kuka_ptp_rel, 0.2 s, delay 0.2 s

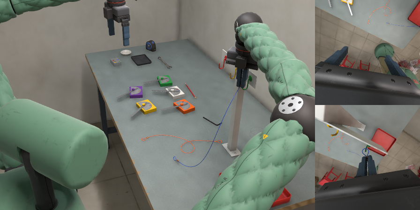R joints 119 -3 -103 63 -58 91 -145, 812 261 396, 0 0 -100, 47 -88 0, 5. L joints 16 125 1 106 128 -98 13, 514 605 517, 0 0 -100, 0 -100 0, 110. Torso joints 581. Camera -6 -544 1010, 43 73 -53, 86 -52 -1

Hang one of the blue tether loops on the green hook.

R: PTP_REL {A1 -0.55, A2 0.11, A3 -0.19, A4 0.47, A5 -0.43, A6 -0.59, A7 0.21}
R: GRIP(0.0)
